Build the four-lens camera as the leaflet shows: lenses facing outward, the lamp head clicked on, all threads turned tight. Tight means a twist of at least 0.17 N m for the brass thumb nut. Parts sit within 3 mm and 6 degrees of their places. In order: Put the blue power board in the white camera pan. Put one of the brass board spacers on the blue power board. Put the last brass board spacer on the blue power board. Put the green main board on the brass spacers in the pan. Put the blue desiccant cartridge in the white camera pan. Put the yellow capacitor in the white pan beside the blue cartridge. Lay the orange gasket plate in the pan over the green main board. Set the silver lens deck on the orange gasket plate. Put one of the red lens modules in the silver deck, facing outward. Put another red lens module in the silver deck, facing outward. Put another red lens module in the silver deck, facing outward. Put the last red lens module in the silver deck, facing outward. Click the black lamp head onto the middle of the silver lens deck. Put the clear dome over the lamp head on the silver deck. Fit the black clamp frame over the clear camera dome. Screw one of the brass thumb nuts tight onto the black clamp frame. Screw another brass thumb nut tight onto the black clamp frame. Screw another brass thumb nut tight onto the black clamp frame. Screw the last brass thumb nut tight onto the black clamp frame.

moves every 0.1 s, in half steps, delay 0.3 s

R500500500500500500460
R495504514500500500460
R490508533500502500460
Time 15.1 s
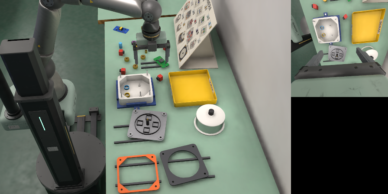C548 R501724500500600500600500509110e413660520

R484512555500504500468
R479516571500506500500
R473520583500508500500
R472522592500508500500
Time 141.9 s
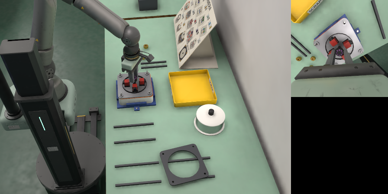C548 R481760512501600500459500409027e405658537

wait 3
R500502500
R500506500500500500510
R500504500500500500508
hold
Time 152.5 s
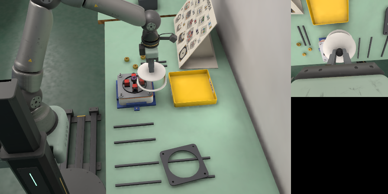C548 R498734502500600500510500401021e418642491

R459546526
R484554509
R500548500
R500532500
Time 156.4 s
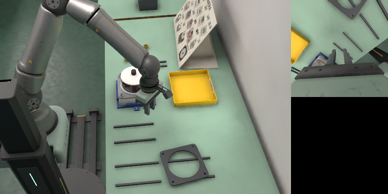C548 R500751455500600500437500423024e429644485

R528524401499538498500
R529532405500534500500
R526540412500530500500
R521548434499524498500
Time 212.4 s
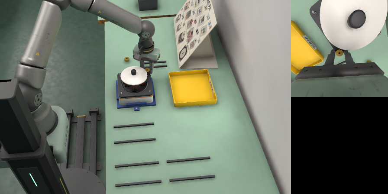C548 R496765529500600500405500533030e417662521

R490482563498430501500
R493494563500424500500
R493502560500422500500
R493504558500424500500
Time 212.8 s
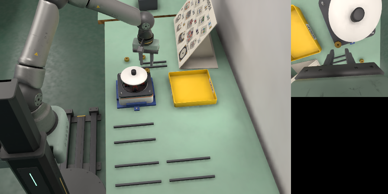C548 R495757535500600500400500508042e415659519

R494506555501424502500
R494506555501422502500
R494510555502422499500
R492514556502424499500
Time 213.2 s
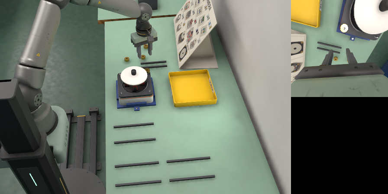C548 R493756549500600500413500451042e416660519

R492520556500424500500
R493526558500424500500
R493538548500434500500
R497546532502448499500
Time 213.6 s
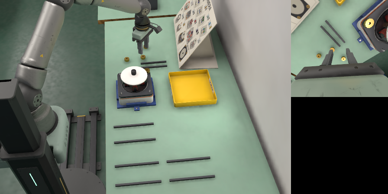C548 R491758561500600500455500411042e420663520

R498542517502468499500
R499532506500488500500
R500518500500498500500
hold
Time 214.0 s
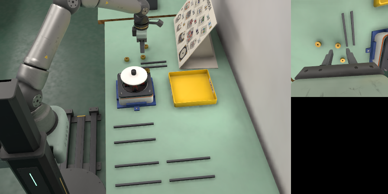C548 R490766571500600500503500400042e424669523

R500500500
hold
hold
hold
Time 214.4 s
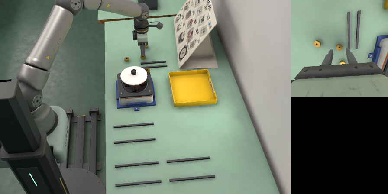C548 R490771572500600500509500400042e425671524

R500516500
R500532500
R501538502
R501536502
R500530500
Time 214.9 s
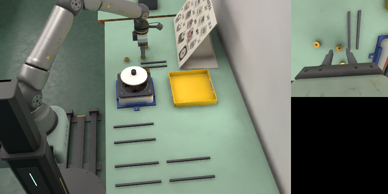C548 R490773572500600500509500400042e425671524

R500522500
hold
R500502500
R500500500500500500460
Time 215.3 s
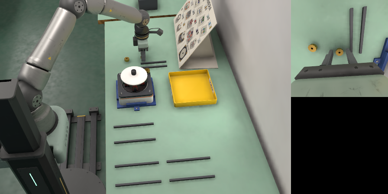C548 R490780572500600500509500400042e427675526

R500500500500500500460
R500500500500500500469
hold
hold
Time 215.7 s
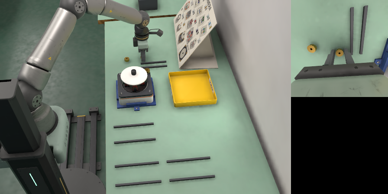C548 R490781572500600500509500400024e427676526

hold
R500478500500496500500
R498454497500492500500
R495432486500486500500
R492424473498478501500e479450473
R487422452498468501500
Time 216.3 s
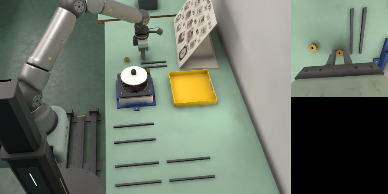C548 R490778572500600500511500401023e427675526

R480426437500460500500
R478434421500454500500
R473444415498452501500
R472454411498448501500
